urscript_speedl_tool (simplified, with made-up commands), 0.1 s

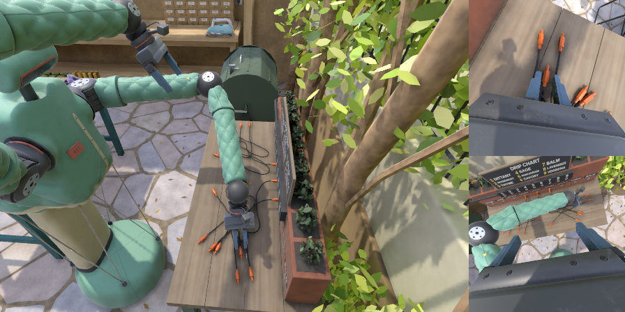R -198 380 769, 50 87 -4, -8 0 -100, 110. L 16 922 491, 5 80 -60, -100 0 -9, 23. Base. Camera 1761, -1 68 73, 100 1 0

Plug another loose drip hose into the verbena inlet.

right: speedl(in_tool([0.000, 0.000, 0.000, 0.00, 0.00, 0.00]), a=5)
right: rq_move(0)
left: speedl(in_tool([-0.027, 0.008, 0.074, 0.00, 0.00, 0.00]), a=5)
left: rq_move(202)
set_base([0.000, 0.000, 0.00])
